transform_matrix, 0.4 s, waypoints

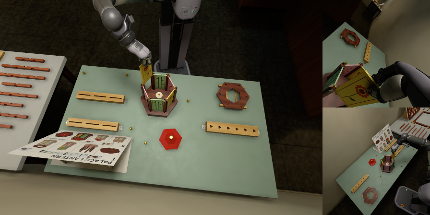R 484 -284 337, 3 5 -100, 64 77 6, 0, tips 12 31 104, 20 44 105, 5 43 105, -8 36 47. Base. Camera 902 -283 865, -35 6 -93, 15 99 1
matrix: -0.771 0.637 0.028 0.484 0.637 0.769 0.048 -0.284 0.009 0.055 -0.998 0.337; gripper: 0.000; thumb: 0.012 0.031 0.104; index: 0.020 0.044 0.105; middle: 0.005 0.043 0.105; ring: -0.008 0.036 0.047
base: 0.000 0.000 0.000

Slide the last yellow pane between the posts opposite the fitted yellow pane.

matrix: -0.776 0.629 0.033 0.484 0.630 0.774 0.056 -0.283 0.009 0.064 -0.998 0.239; thumb: 0.012 0.040 0.101; index: 0.019 0.041 0.104; middle: 0.005 0.038 0.102; ring: -0.008 0.035 0.047
